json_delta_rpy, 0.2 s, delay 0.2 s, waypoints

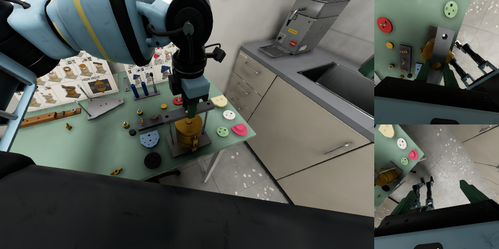R 395 -308 1233, 0 0 -100, 0 -100 0, 110. L 420 41 1067, 0 0 -100, -87 -50 0, 32. Base. Head 8 54. Camera 170 10 1337, 58 8 -81, 14 -99 0

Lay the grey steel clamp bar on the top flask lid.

{"right": {"position": {"x": -0.1, "y": 0.1, "z": 0.4}, "rotation": {"roll": -0.1, "pitch": 0.0, "yaw": 0.0}}, "left": {"position": {"x": -0.2, "y": -0.1, "z": -9.3}, "rotation": {"roll": 0.3, "pitch": -0.6, "yaw": -0.5}, "grip": 0.20}, "base": {"forward": 0.2, "left": -0.4, "turn_left": 0.0}, "head": {"pan": -0.2, "tilt": 0.0}}
